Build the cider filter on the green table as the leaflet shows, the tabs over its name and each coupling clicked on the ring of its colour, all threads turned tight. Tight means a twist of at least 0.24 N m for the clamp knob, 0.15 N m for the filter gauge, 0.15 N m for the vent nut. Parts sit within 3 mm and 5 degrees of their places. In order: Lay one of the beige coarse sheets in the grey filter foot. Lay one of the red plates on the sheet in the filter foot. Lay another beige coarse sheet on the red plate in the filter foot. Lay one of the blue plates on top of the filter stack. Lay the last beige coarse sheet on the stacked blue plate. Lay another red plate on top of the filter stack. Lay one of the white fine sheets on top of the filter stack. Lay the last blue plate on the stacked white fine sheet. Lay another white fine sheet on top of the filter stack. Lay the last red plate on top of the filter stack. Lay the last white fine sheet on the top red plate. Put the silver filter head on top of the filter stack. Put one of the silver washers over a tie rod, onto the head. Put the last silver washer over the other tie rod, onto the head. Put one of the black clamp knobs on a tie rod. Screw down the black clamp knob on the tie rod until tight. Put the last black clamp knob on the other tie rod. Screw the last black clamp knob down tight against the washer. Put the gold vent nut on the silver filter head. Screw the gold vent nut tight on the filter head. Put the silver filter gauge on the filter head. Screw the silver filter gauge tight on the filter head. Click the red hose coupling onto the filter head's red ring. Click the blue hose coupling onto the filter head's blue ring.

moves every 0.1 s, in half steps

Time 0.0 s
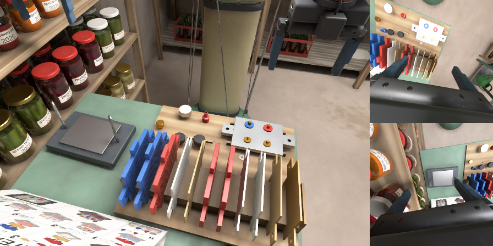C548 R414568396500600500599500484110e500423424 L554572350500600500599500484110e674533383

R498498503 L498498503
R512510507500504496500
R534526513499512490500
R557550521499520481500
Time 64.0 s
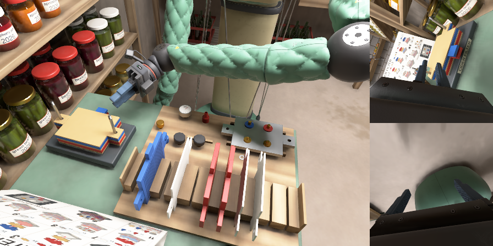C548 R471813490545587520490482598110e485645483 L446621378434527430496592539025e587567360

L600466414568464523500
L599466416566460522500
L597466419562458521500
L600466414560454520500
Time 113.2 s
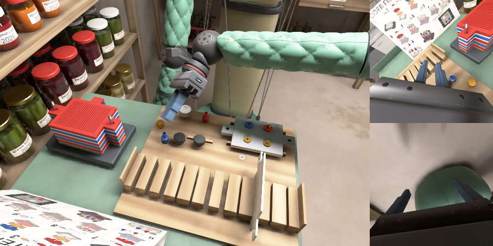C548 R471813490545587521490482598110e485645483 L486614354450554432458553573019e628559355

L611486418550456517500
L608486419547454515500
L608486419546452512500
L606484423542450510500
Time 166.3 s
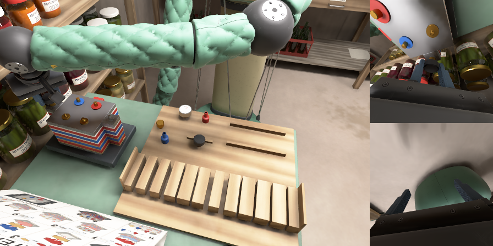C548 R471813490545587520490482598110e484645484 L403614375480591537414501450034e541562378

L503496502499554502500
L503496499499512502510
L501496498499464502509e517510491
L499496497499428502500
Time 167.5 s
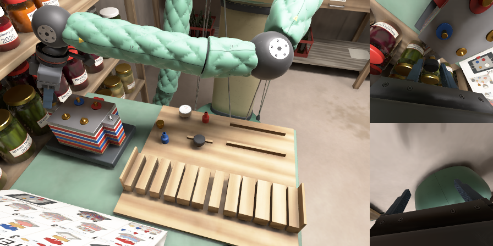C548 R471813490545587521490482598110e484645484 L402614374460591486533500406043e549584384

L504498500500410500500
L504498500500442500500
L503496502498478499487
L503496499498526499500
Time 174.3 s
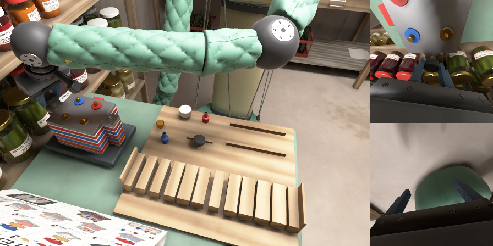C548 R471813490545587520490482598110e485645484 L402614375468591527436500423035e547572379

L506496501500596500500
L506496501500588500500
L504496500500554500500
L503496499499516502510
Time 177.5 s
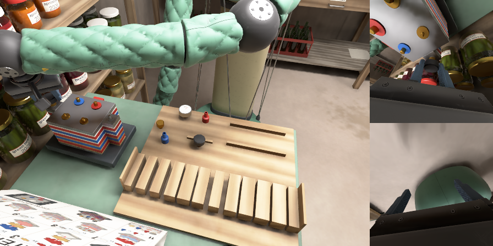C548 R471813490545587520490482598110e485645483 L403614375485590540407501464034e535563383

L503496499499496502510
L503496499499470502500e510504490
L501496498497436501500
L501496498498414499500
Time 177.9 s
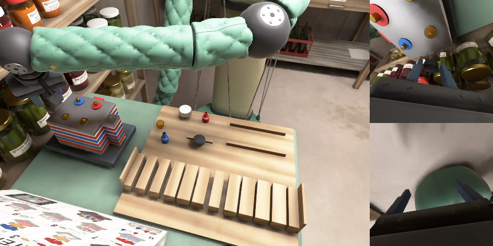C548 R471813490545587521490482598110e485645483 L403614375475591533421500439044e540565380

L501496503500406500500e543570506
L500496500501404503500e531578518
L500500500499402502500
L499496497500402500500
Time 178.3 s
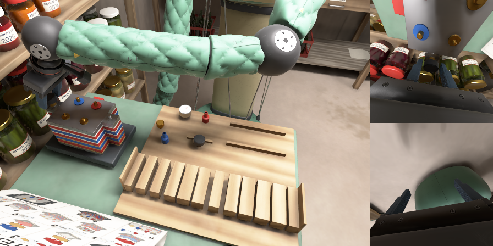C548 R471813490545587520490482598110e485645483 L402614374459591509477500403044e550577380

L500496500500402500500
L504498498500402500500
L504498498500404500500
L504496498500408500500
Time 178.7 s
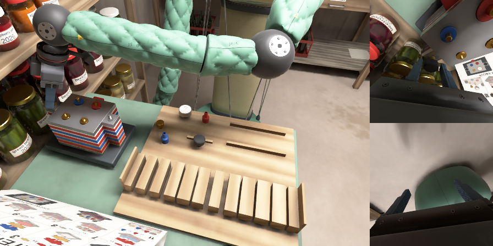C548 R471813490545587521490482598110e485645484 L402614374462591482543500410044e549582383

L504496500499428502500
L503496502499466502486
L503496502500514500500
L504496500500556500500e518482476
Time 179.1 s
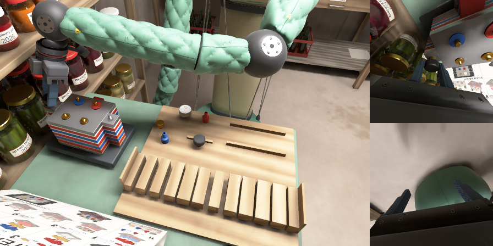C548 R471813489545587521490482598110e485645483 L402614374465591477555500416034e546584386

L502496504500586500500e525464461
L502496504500594500500
L504496505500598500500
L504496505500600500500
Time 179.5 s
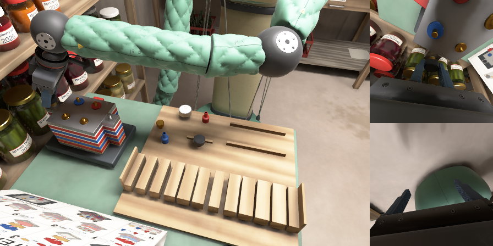C548 R471813490545587521490482598110e484645484 L402614374458591504492500400034e551578380

L504498505500600500500e476456489
L504498505500596500500e463426484
L505496503498598499500
L505496503498598499500
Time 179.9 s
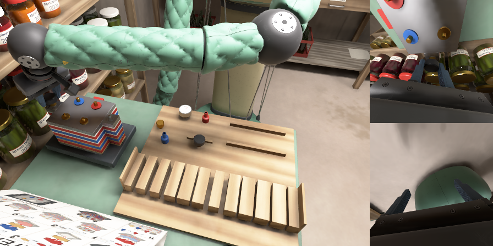C548 R471813490545587520490482598110e485645484 L403614375470591530430501428034e546567377

L506496501497596501500e422458536
L506496501499576502500
L504496500499542502500
L503496499499498502510
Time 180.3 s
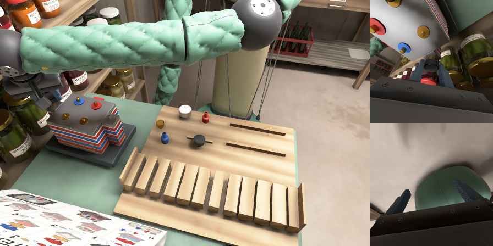C548 R471813490545587521490482598110e485645484 L403614376485591539407501463034e536561382

L502496497499452502500
L502496497499420502500e549526475
L502496497500408500500e555536481
L499496502500404500500e536570509
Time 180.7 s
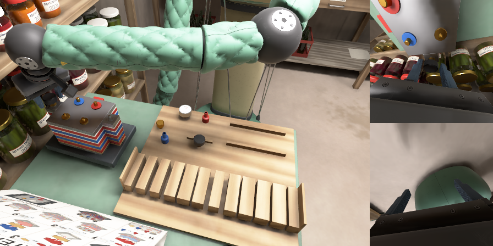C548 R471813490545587521490482598110e485645484 L403614374467591525439500420044e546566377

L499498502500402500500e522594533
L499498502499400502500
L501496498499402502500
L502496497500402500500
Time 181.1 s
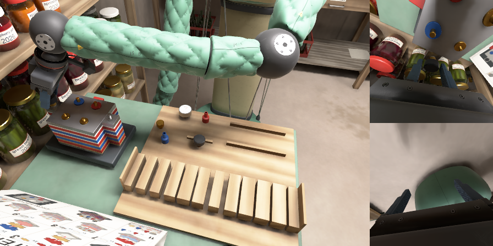C548 R471813490545587520490482598110e485645483 L402614374458591497506500400044e551580381

L504498498502402501500
L503496499500406500500
L503496499500420500500
L503494499500454500500
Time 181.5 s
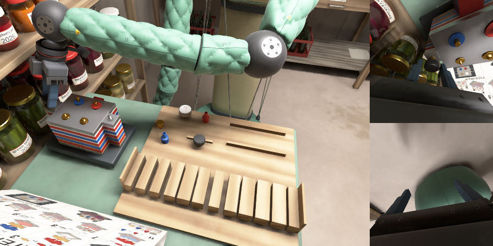C548 R471813490545587520490482598110e485645483 L402614374467591474561500421044e546584387

L504496500499498502486
L504498500500544500500
L504498500500578500500e523476467
L502494504500592500500
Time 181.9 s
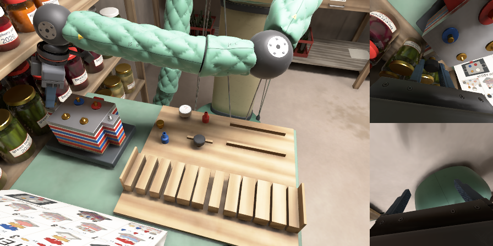C548 R471813489545587521490482598110e485645483 L402614374460591487531500405035e549583384

L502494504500598500500e511464472
L504494505500598500500
L504494505500600500500
L504494505500598500500e467448493
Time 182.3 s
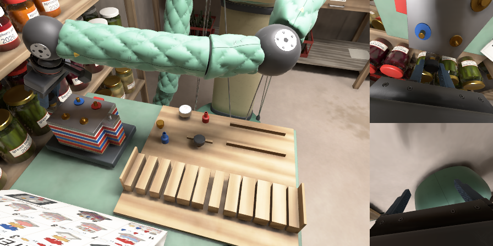C548 R471813490545587521490482598110e485645483 L402614375461591516463500407035e550577380

L504494505500598500500e457424491
L505494503500596500500
L506494501500596500500
L506494501499584502500e425456535
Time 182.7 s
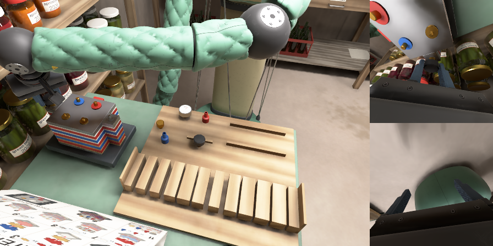C548 R471813490545587520490482598110e485645484 L403614375480591537413501451035e540565380

L504494500499550502500
L504494500499510502510
L503494499499464502509
L502494497500430500500
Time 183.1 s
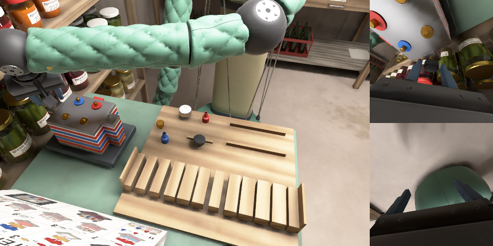C548 R471813490545587521490482598110e485645484 L403614375478591536415500448045e538563381

L501496498500410500500
L499496502500406500500e540560502
L498496503499404502500e524590530
L500500500500404500500e513584537
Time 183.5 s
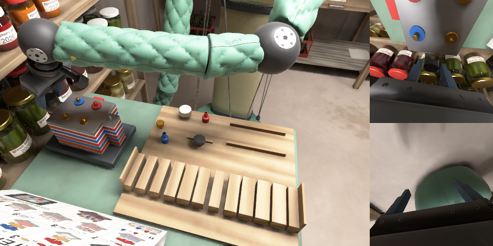C548 R471813490545587520490482598110e485645484 L402614375460591515465500406044e549576380

L500498500500400500500
L502498497500400500500
L502496497500400500500
L504498498500404500500
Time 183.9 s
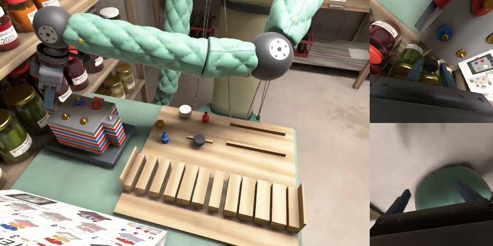C548 R471813490545587520490482598110e485645484 L402614374460591486534500406044e549584385

L503496499500412500500
L504496500500442500500
L503496502500482500486
L504496500500532500500
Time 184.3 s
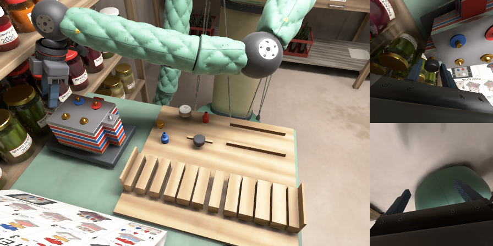C548 R471813490545587520490482598110e485645484 L403614374467591475561500421038e545587389

L503496502500570500500e522478469
L502496504499592502500e525462457
L502496504499596502500
L502496504500598500500
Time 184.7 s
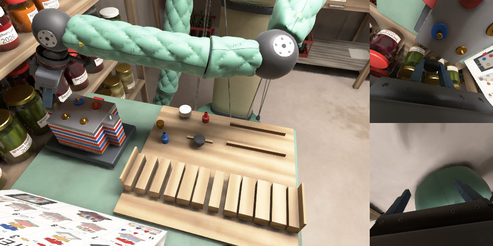C548 R471813490545587521490482598110e485645484 L402614374458591499503500400035e550582382

L504496505500598500500e487462486
L504496505500600500500e475440483
L504496505500600500500e459428488
L505496503500596500500
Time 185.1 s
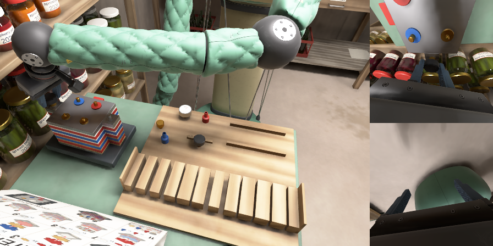C548 R471813490545587520490482598110e484645484 L403614375467591527438501421035e547571378

L505496503499596502500
L505496503499592502500e420452535
L506496501499562502500
L504496500499530502500
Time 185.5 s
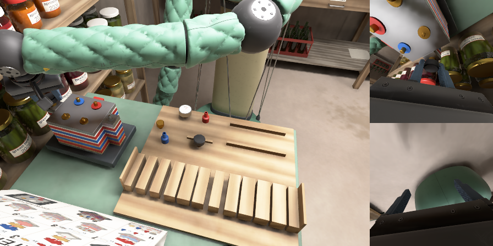C548 R471813490545587520490482598110e485645483 L403614375485591540407501463035e536563382

hold
hold
L503496499499464502510
L501496498499428502509
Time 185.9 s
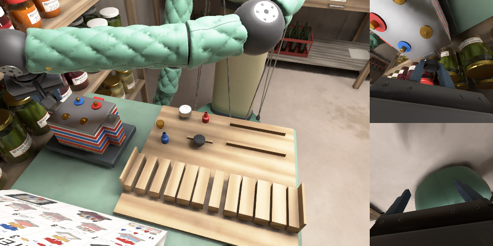C548 R471813489545587520490482598110e485645483 L403614375479591537414500450037e537564381

L501496498500408500500
L501496498500404500500e541566505
L498496499500402500500
L500498500499402502500e521554516
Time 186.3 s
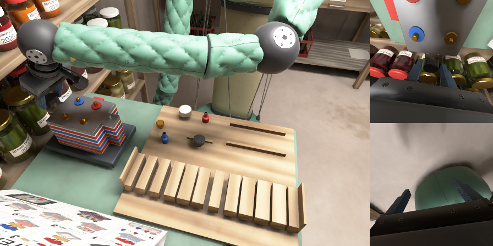C548 R471813490545587521490482598110e485645483 L402614374461591515464500407044e548575380

L500494500499404502500
L502498501500402500500
L502498497500402500500
L502498497500404500500
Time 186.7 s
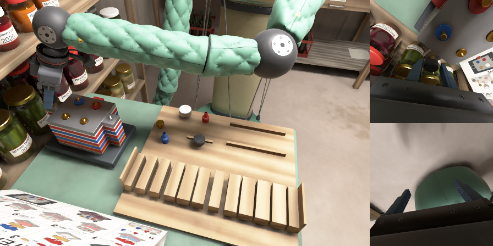C548 R471813490545587521490482598110e484645484 L402614374460591487532500405044e550581382

L504496498500408500500
L504496500500438500500
L503496502499474502486
L504496500499522502500e507490488
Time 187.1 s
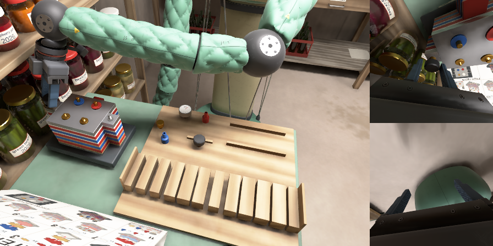C548 R471813490545587520490482598110e484645484 L402614374467591474562500421044e545584387

L504496500500564500500
L504496500500588500500e523464460
L502496504500596500500
L504496505500596500500
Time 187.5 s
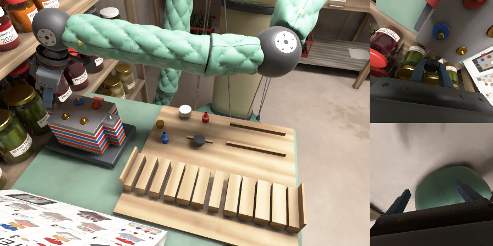C548 R471813490545587521490482598110e485645484 L402614374458591498506500400034e551579380

L504496505500598500500
L504496505500598500500e472462496
L504496505500598500500e459432491
L505496503500596500500e445426499
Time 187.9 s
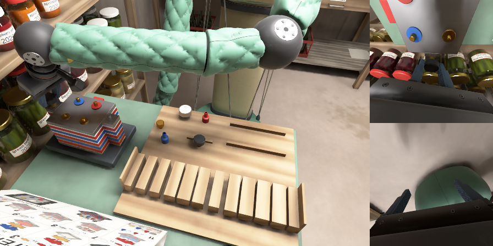C548 R471813490545587520490482598110e485645484 L402614375466590526441501419034e548571378

L506496501500598500500
L506496501497592501500
L506496501499570502500
L504494500499536502510
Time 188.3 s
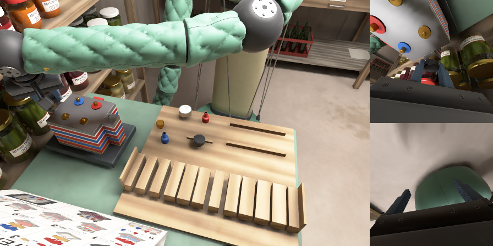C548 R471813490545587520490482598110e485645483 L403614376485590540407501463034e536562381

L503496499499488502500
L502496497499444502500e533516482
L501496498499416502500
L500494500500406500500e551542488
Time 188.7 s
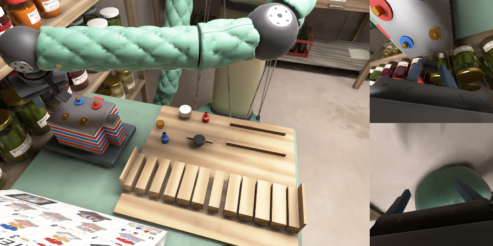C548 R471813489545587521490482598110e485645483 L403614374470591529430500429044e544564377

L498496503500404500500e531580518
L500498500500404500500e519592536
L500498500500404500500
L502496497500400500500
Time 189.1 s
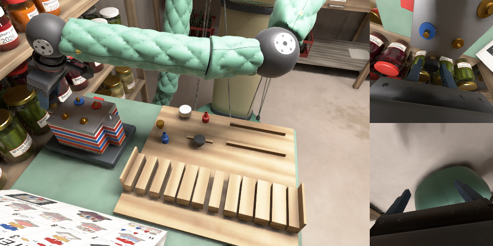C548 R471813490545587520490482598110e485645484 L402614374458591504490500401044e550579381

L502496497500402500500
L504498498500402500500
L503496499499408502500
L503496499499426502500
